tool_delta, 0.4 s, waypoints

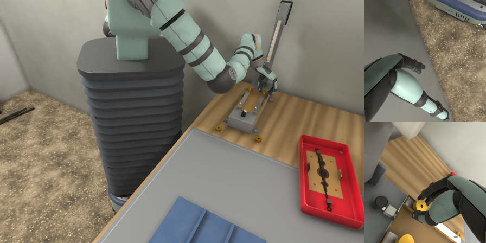R 359 528 846, 0 100 0, 82 0 -57, 19, tips 14 23 104, 21 55 106, 5 55 105. L -320 866 1253, -72 67 18, -69 -71 -12, 81, tips 13 10 103, 18 -89 104, 3 -89 105. Base. Camera 1366, 2 64 77, 100 -3 0

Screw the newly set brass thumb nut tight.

R500501500501500430506t500497500i500503500m500504500 L500500500500500500500 B500500500
